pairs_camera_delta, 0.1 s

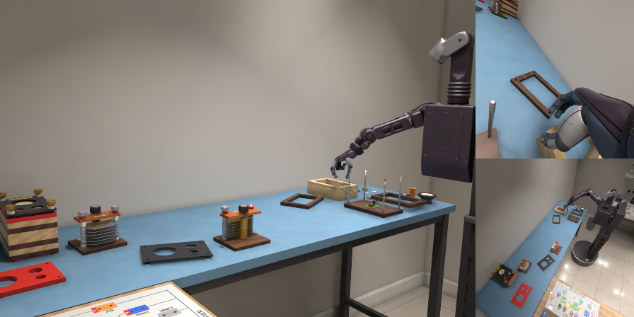R 441 73 1834, -7 100 0, -94 -6 33, 33, tips 12 17 104, 20 63 105, 5 62 105, -8 34 55, -18 33 50. Base. Camera 455, 1 -99 -15

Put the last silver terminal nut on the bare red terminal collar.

position x=+55 y=+9 z=+36 rotation rx=+3.7 ry=-12.9 rz=-2.8 grip=+1 thumb thumb_x=+0 thumb_y=+0 thumb_z=+0 index index_x=-1 index_y=+0 index_z=-1 middle middle_x=+0 middle_y=+0 middle_z=+0 ring ring_x=+0 ring_y=+0 ring_z=+0 little little_x=+0 little_y=+0 little_z=+0 | base forward=+0 left=+0 turn_left=+0.0
